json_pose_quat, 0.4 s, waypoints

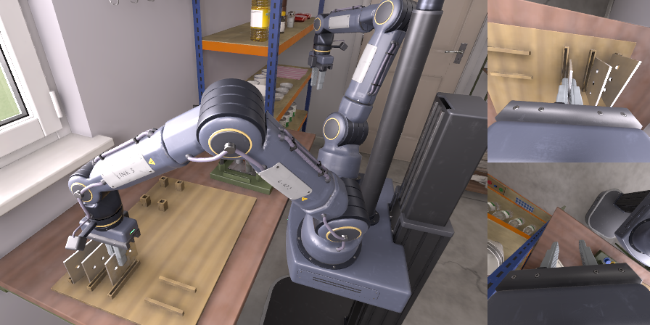R 191 -483 1114, 0 0 -100, -58 82 0, 40. L 515 376 925, 0 1 -100, 100 1 0, 3. Base. Camera 112 713 1482, 26 -80 -54, -95 -31 2
{"right": {"position": [0.191, -0.483, 1.114], "rotation": [0.000, 0.303, -0.953, -0.001], "gripper": 0.040}, "left": {"position": [0.515, 0.376, 0.925], "rotation": [0.001, -0.702, -0.712, -0.003], "gripper": 0.003}, "base": [0.000, 0.000, 0.000]}

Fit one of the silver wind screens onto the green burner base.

{"right": {"rotation": [0.000, 0.307, -0.952, -0.001]}, "left": {"position": [0.510, 0.326, 0.964], "rotation": [0.000, -0.701, -0.714, -0.002], "gripper": 0.000}}
